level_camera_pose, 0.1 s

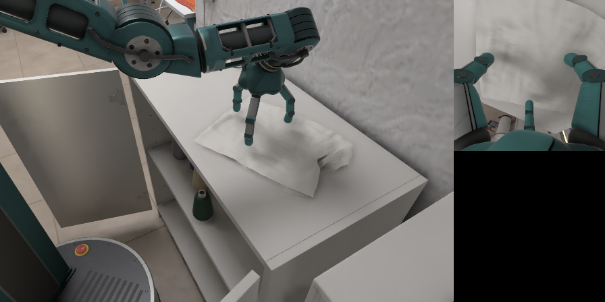R 77 449 601, 0 100 0, 65 0 -76, 129, tips 0 -73 153, 63 36 153, -63 36 152. Camera 1287, 1 67 74, 100 -1 0
R519612400500600500565500424129t500500500i500500500m500500500

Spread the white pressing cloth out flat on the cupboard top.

R519617401500600500569500428130
